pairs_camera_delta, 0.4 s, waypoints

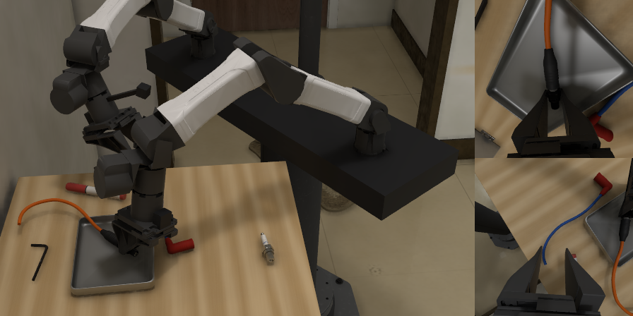R -204 -11 1413, 39 86 33, -53 50 -68, 38. L -210 168 1288, -12 90 42, 62 -26 74, 23. Camera 901, -2 -81 -58

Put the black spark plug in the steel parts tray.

R: position x=+0 y=+0 z=+0 rotation rx=+0.0 ry=+0.0 rz=+0.1 | L: position x=-2 y=+2 z=+0 rotation rx=-0.2 ry=-0.2 rz=+0.3 grip=-10
